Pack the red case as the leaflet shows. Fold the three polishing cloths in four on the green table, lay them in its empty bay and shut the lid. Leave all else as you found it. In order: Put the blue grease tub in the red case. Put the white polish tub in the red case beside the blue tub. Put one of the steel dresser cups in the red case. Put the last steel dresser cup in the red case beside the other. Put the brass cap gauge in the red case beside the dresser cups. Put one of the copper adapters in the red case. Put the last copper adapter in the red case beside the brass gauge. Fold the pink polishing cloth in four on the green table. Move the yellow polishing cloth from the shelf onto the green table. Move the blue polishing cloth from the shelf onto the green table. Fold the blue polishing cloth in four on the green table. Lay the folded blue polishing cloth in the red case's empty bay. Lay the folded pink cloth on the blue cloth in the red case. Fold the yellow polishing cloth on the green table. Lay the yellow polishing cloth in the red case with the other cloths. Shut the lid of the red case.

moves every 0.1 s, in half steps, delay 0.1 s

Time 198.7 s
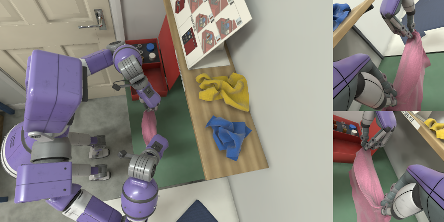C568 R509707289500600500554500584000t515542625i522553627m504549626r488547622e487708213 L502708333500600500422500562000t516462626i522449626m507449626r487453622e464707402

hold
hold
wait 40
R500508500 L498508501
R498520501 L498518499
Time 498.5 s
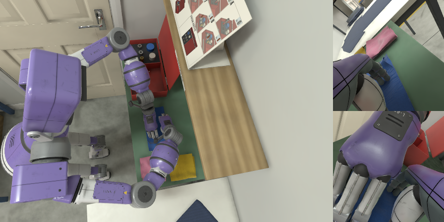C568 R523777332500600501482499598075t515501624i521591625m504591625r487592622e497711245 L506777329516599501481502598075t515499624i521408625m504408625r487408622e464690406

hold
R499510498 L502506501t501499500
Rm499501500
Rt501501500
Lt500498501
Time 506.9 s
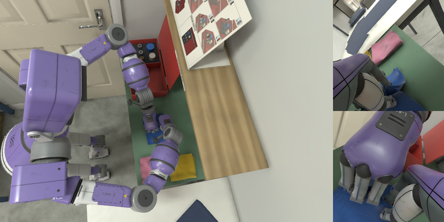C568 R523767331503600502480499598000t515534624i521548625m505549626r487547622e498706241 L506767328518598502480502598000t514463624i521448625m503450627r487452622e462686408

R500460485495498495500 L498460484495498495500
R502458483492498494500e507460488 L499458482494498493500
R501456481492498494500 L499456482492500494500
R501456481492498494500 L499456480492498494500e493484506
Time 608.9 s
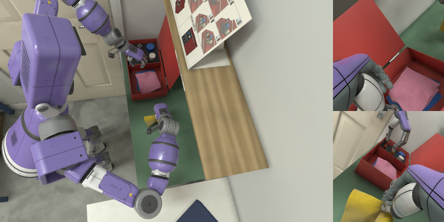C568 R514745338499600509483491598000t518547623i523556626m506549625r487547622e503699239 L484743410506600499401506509031t515476624i521431625m504430625r487430622e405645428

L498498501
hold
hold
R496500509 L491496504
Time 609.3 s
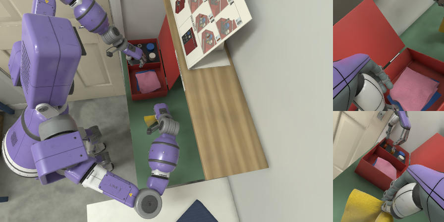C568 R514745338499600509483491598000t518547623i523556626m506549625r487547622e503699239 L483742410505600499401505509031t515476624i521431625m504430625r487430622e405644427

R493500520 L480492509500502500500
R486502535 L465484515500506500500
R481504546 L452480521500508500500
R479504555498500501500 L444476523500508500500
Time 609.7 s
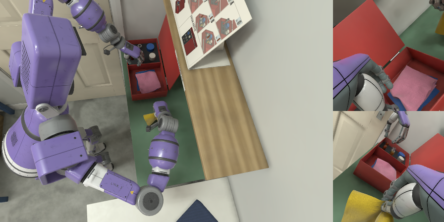C568 R512745345499600509483491598000t518547623i523556626m506549625r487547622e505701245 L476739414506600499401506513031t515476624i521431625m504430625r487430622e398640426

R478502559 L442476523501508502500
R478502559 L441474526501508502500
R478504559499500498500 L441474526501508502500
R478504559e513500559 L439474526501508502500
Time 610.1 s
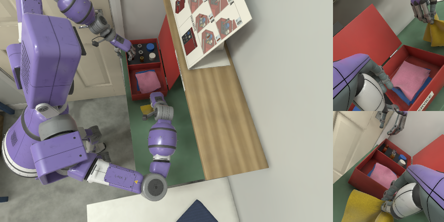C568 R508746356498600508483492598000t518547623i523556626m506549625r487547622e509703257 L465735418506600499402506518031t515476624i521431625m504430625r487430622e389633420

R482504558 L441476526501508502500
R485504560498498501500 L443476525500510500500
R487506561 L448478524500508500500e463486477
R489504563 L459484519501506502500e469492483
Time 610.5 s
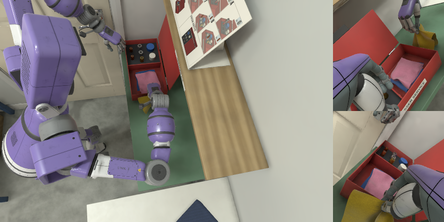C568 R504747369498600506483494598000t518547623i523556626m506549625r487547622e511703270 L453729424506600499403506524031t515476624i521431625m504430625r487430622e380628414

R489504561499500498500 L474490511e481496490
R490506558499498498500 L487494505
R490510556
R491516552
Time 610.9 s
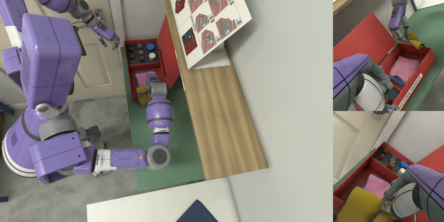C568 R502748382499600505482495598000t518547623i523556626m506549625r487547622e510704284 L448727426505600499404505526031t515476624i521431625m504430625r487430622e377628413

R490522548
R491524544
R491526544
R492524541
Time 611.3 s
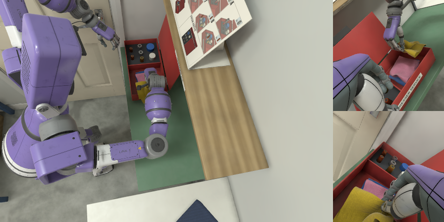C568 R500754393499600505482495598000t518547623i523556626m506549625r487547622e507707294 L448727426505600499404505526031t515476624i521431625m504430625r487430622e377628413

R494524539
R495522534499500498500
R494522533498500499500e487500537
R494518531
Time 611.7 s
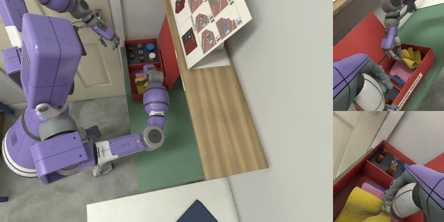C568 R499758400499600504482495598000t518547623i523556626m506549625r487547622e504708302 L448727426505600499404505526031t515476624i521431625m504430625r487430622e378628413

R496516526
R497512519
R497508513500500500500
hold
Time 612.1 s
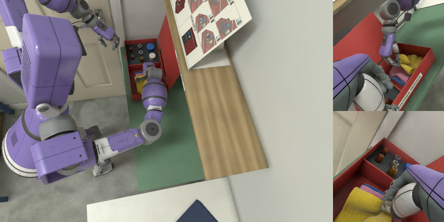C568 R498761405499600504482496598000t518547623i523556626m506549625r487547622e502709307 L448727426505600499404505526031t515476624i521431625m504430625r487430622e378628413

hold
R500500500
hold
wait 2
R500498500499496498500
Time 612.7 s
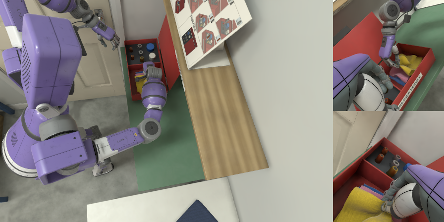C568 R498762406499600504481496598000t518547623i523556626m506549625r487547622e502709307 L448727426505600499404505526031t515476624i521431625m504430625r487430622e377628413

R498496501501492498500
R499494502503488497500
R498492501503484495500
R498490501505480495500
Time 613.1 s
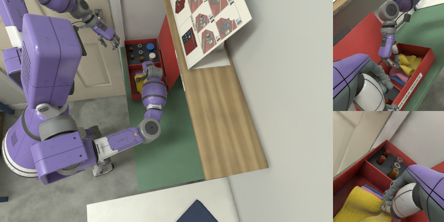C568 R498760406502600506472495596000t518547623i523556626m506549625r487547622e502709307 L448727426505600499404505526031t515476624i521431625m504430625r487430622e377628413

R498490501505478495500
R500492500505478495500
R499490502505480495500i496475488
R498490501505478495500
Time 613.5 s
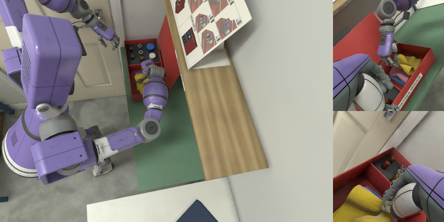C568 R498758407505599510458493591000t518547623i523557626m506549625r487547622e501709308 L448727426505600499404505526031t515476624i521431625m504430625r487430622e377628413

R498490501504478493500
R498490501504478493500
R498490501503478495500
R500490500505480495500
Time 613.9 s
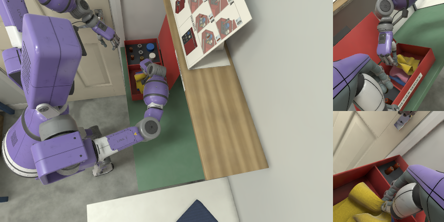C568 R498756407507599514444493582000t518546623i523557626m506548625r487547622e501709309 L448727426505600499404505526031t515476624i521431625m504430625r487430622e377628413

R499490502505480495500
R498492501503480495500
R498492501503480495500
R500494500503486495500
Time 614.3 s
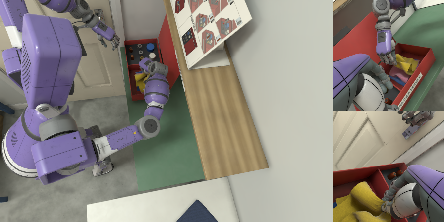C568 R497754407509598518432493573000t518546623i523557626m506548624r487547622e500708311 L448727426505600499404505526031t515476624i521431625m504430625r487430622e377628413

R500496500503490497500
hold
hold
hold
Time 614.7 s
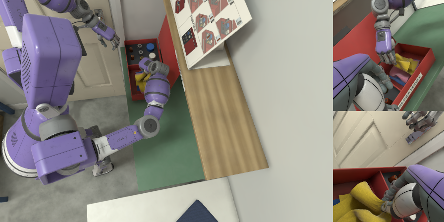C568 R497754407510598520429493570000t518546623i523558626m506548624r487547622e500708311 L448727426505600499404505526031t515476624i521431625m504430625r487430622e377628413

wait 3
R501502504500502500500
R500504506501504502500
R500508506499506504500
R500508508499506504500e495498505
R500508508501508504500e499498502
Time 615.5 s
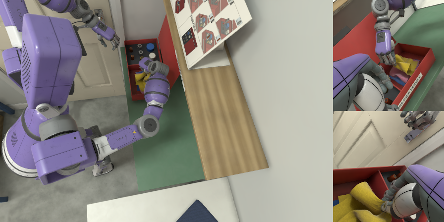C568 R497755408508598519431492572000t518546623i523558626m506548624r487547622e499709312 L448727426505600499404505526031t515476624i521431625m504430625r487430622e377628413

R500508508501508504500
R502510506501508504500
R500508508501506504500
R500508508501506504500
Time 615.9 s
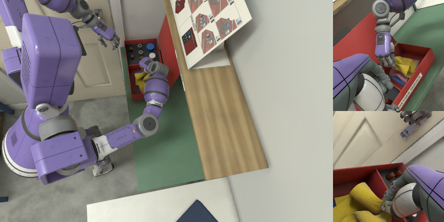C568 R497757410506598519436489576000t518546623i523557626m506548624r487547622e499709313 L448727426505600499404505526031t515476624i521431625m504430625r487430622e377628413

R500508508499508504500
R500508506499508504500
R500508506501508504500
R500508508501508504500
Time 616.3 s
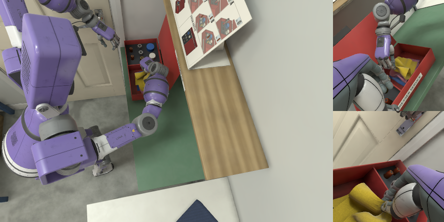C568 R497759412504598519441487580000t518546623i523557626m506548624r487547622e498711313 L448727426505600499404505526031t515476624i521431625m504430625r487430622e377628413

R500510508501508504500
R502510506502510506500
R501510504502510506500
R501510504501510504500
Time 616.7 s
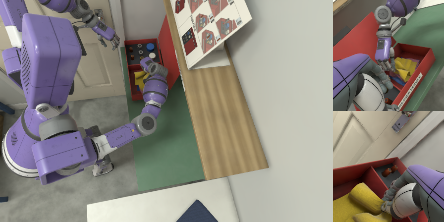C568 R497761413502598520448484584000t518546623i523557626m506548625r487547622e497712314 L448727426505600499404505526031t515476624i521431625m504430625r487430622e377628413

R501512504501510504500
R501510504502512506500
R499510504502512506500
R499510504501510504500
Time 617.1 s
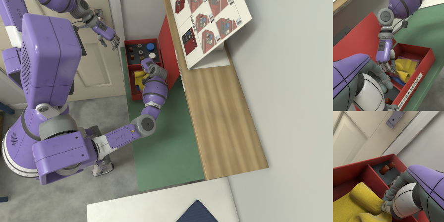C568 R497763414500598520454482587000t518546623i522557626m506548625r487547622e496714313 L448727426505600499404505526031t515476624i521431625m504430625r487430622e377628413

R501512504501510504500
R502512506501510504500
R501510504501508504500
R499506504501506504500
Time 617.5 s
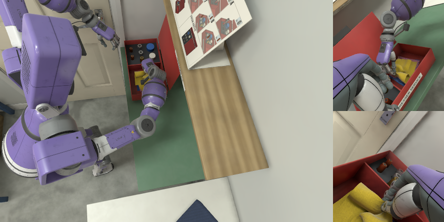C568 R497765415498598521461480590000t518546623i522557626m506548625r487547622e496716313 L448727426505600499404505526031t515476624i521431625m504430625r487430622e377628413

R501504502
hold
R500500500500502500500
hold
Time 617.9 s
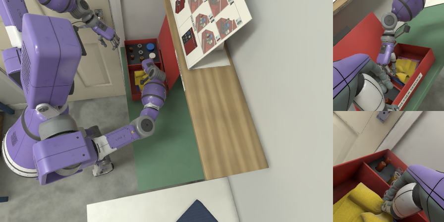C568 R497766416497598521464479591000t518546623i522557626m506548625r487547622e495716313 L448727426505600499404505526031t515476624i521431625m504430625r487430622e377628413

hold
R499494496498500501500
R500486494
R501476489496502499500
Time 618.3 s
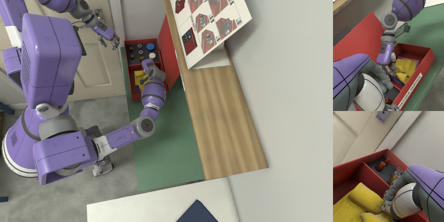C568 R497765415498598521464480591000t518546623i522557626m506548625r487547622e496715312 L448727426505600499404505526031t515476624i521431625m504430625r487430622e377628413

R500468485493504498500
R501462481493504498500e525466483
R503458479493504498500e524466481
R504456476493504498500e522470480
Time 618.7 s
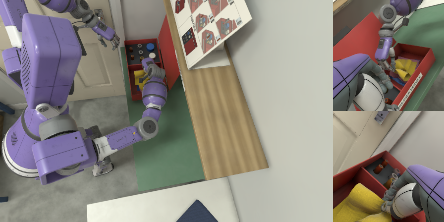C568 R498757411500599516467485593000t518546623i522557626m506548625r487547622e501709308 L448727426505600499404505526031t515476624i521431625m504430625r487430622e377628413

R501456473493506498500e521472476
R503456470495506497500e522472472
R502456468496506499500e521470470
R504454466496508499500
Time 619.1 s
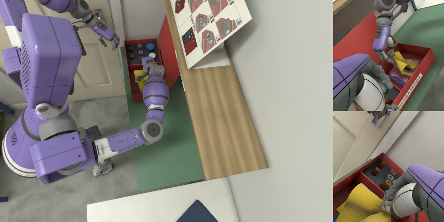C568 R498747404502599512471489595000t518546623i522558626m506548625r487547622e506703302 L448727426505600499404505526031t515476624i521431625m504430625r487430622e377628413

R504458462495508497500
R507466455497506497500
R509474448498504499500
R510482442498504501500
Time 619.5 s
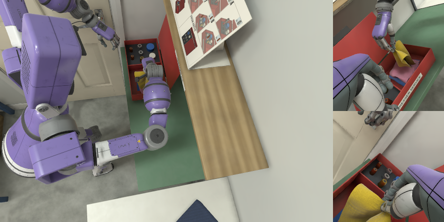C568 R499740396505599510475491596000t519547623i522558627m506548625r487547622e509699294 L448727426505600499404505526031t515476624i521431625m504430625r487430622e377628413

R510486435498504499500
R511488433
R511488433499502498500e510488433
R510490433498502501500e506488436
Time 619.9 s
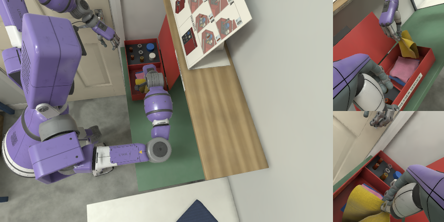C568 R502737380507599509477492597000t519547623i522558626m506548625r487547622e512697279 L448727426505600499404505526031t515476624i521431625m504430625r487430622e377628413

R510490433498504501500e504490435
R510494435
R511496433
R511500433498498501500
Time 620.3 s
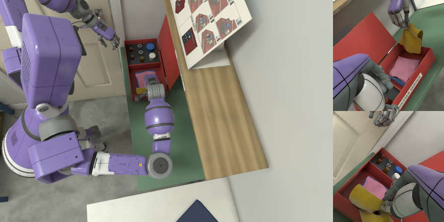C568 R504735366507599509479493598000t519547623i522558626m506548625r487547622e512696265 L448727426505600499404505526031t515476624i521431625m504430625r487430622e377628413

R511504433498498499500
R510506433498498499500
R510506433498498501500
R510506433498496501500
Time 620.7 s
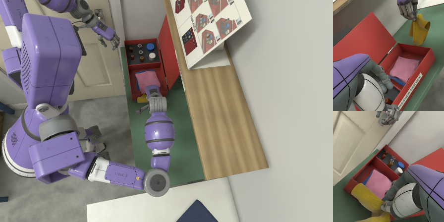C568 R506736351507599508478494597000t519547623i522558627m506548625r487547622e509696251 L448727426505600499404505526031t515476624i521431625m504430625r487430622e377628413

R511506433e479488435
R511506433498498501500
R511506433498498501500
R511508433498496501500
